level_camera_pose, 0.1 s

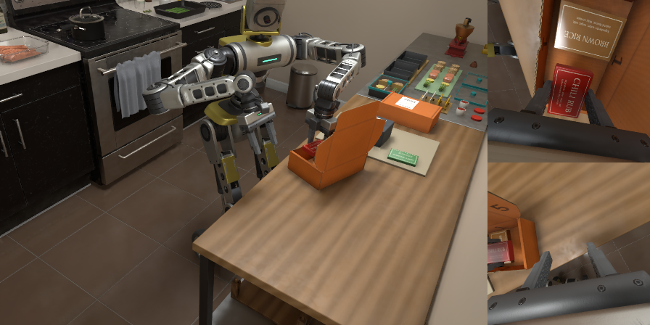R 115 665 1098, 38 90 -22, -75 16 -64, 60. L 306 725 1213, 0 100 0, 60 0 -80, 54. Base. Camera 1684, 4 56 83, 100 -7 0
R529666525538590478425516436060 L576681553500600500560500420054 B500500500

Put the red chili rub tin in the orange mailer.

L578690552500600500560500420051
